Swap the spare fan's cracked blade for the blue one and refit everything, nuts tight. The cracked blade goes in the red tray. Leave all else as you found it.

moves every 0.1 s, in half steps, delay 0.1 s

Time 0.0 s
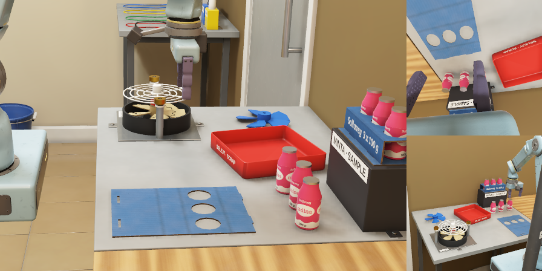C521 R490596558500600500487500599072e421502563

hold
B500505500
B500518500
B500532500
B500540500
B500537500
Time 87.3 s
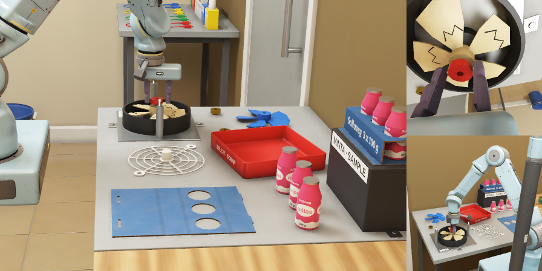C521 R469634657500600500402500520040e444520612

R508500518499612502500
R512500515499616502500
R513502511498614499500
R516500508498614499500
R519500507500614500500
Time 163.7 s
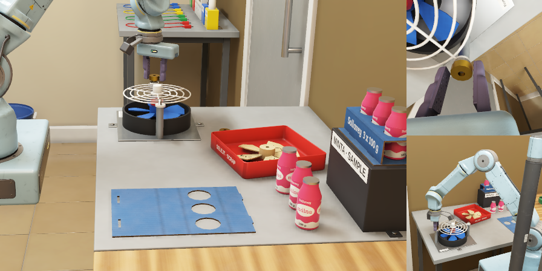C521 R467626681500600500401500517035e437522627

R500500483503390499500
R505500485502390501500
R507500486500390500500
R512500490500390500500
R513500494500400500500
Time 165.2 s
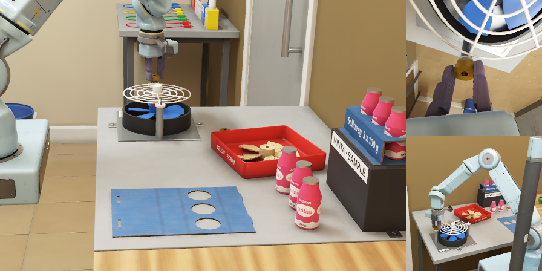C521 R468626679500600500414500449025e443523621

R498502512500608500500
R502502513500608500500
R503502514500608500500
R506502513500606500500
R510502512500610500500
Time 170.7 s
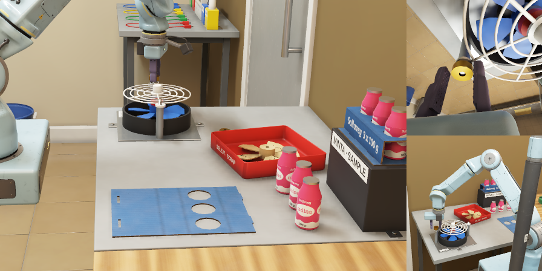C521 R471626677501600499486500401035e450526615

R499500504502510501487
R498500506502526501500
R494500506500560500500
R489500507500590500500
R490500509500604500492
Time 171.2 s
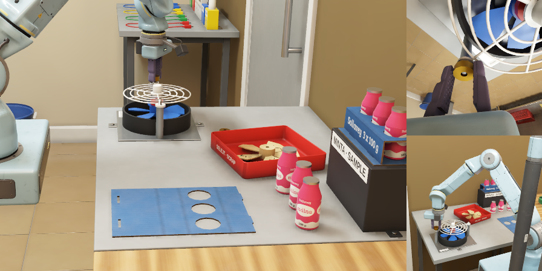C521 R470626677500600500446500416027e447525618

R491500512500608500500
R495500513500610500500
R497500514500606500500
R501502515500608500500
R503502516500608500500
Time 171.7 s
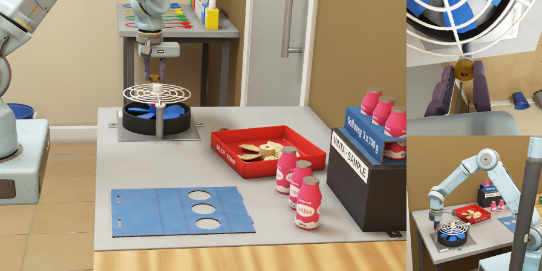C521 R468626680500600500400500501027e439523625

R507502515500608500500
R510502514500606500500
R512502513500610500500
R516502510500610500500
R516502508500610500500
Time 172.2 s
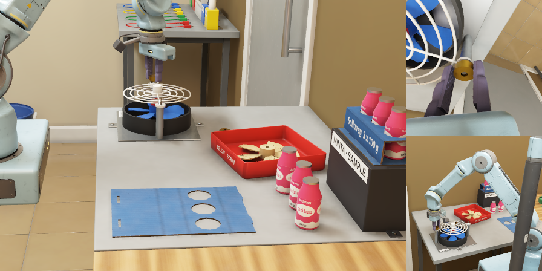C521 R469626683500600500448500586027e432523633

R518502504500608500500
R518502502500608500500
R520502499498610499500
R518502496498610499500
R516502491498610499500
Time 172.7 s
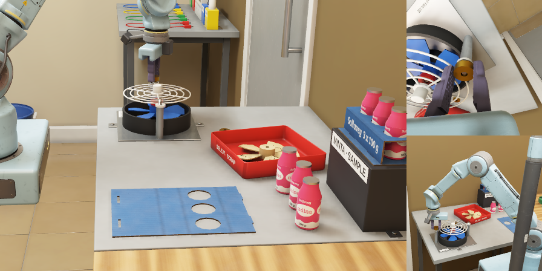C521 R472626684500600500546500589027e426524640

R514502490498608499500
R513504488498608499500
R509504486498608499500
R508504484498610499500
R504504484497608501500
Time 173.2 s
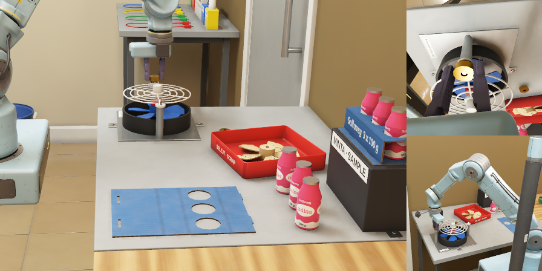C521 R474626682500600501598500518027e420526645

R501504485497602501500
R500504489498564499500
R500504494500524500500
hold
hold
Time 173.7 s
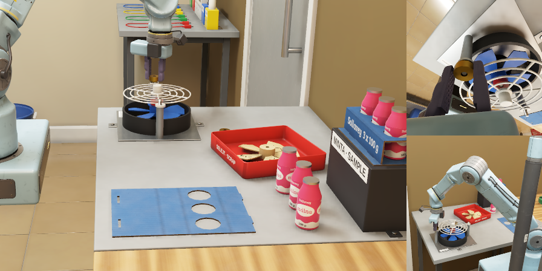C521 R474626680500600501592500460027e415528650

R506504496498494499510
R510504497498482499509
R510504502500444500500
R504500512500406500500
R499498515500392500500
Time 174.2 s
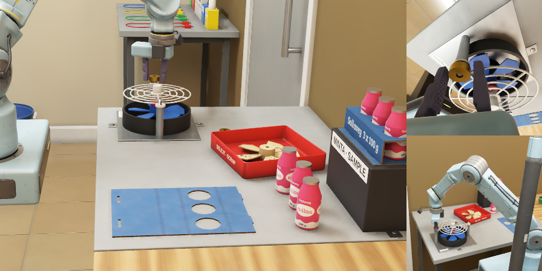C521 R476626680500600500600500498036e419527647

R496500518500386500500
R495498515502388501500
R489498513500388500500
R486500510500388500500
R484500509500388500500
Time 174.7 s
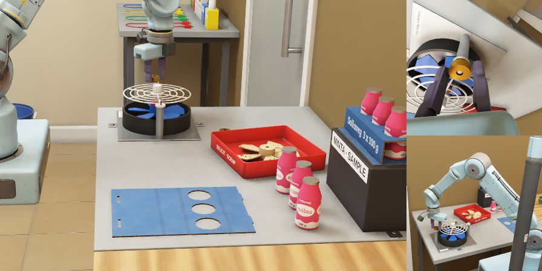C521 R473626684500600500549500587036e426525641

R486500503500390500500
R483500500500386500500
R482500498500386500500
R485500495502388501500
R486500491502388501500
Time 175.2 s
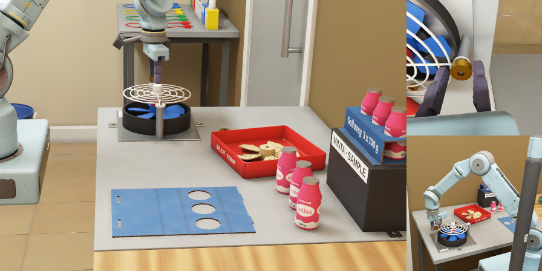C521 R469627684500600500447500585036e432523634

R490500488500390500500
R490500486500386500500
R495498485500390500500
R498498482501388498500
R500500483500388500500
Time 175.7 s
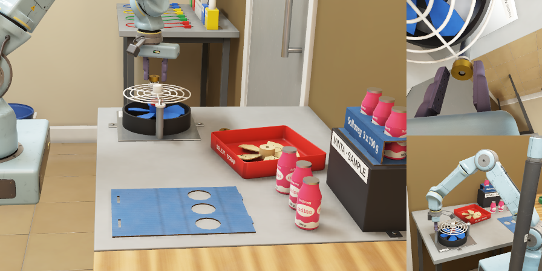C521 R467626680500600500400500496036e439523625

R507500486500388500500
R510500489502396501500
R507500492502434501500
hold
hold
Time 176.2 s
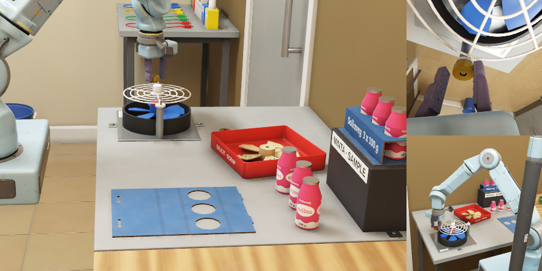C521 R469626678500600500428500431036e445524619

hold
R500500500500500500477
hold
hold
hold
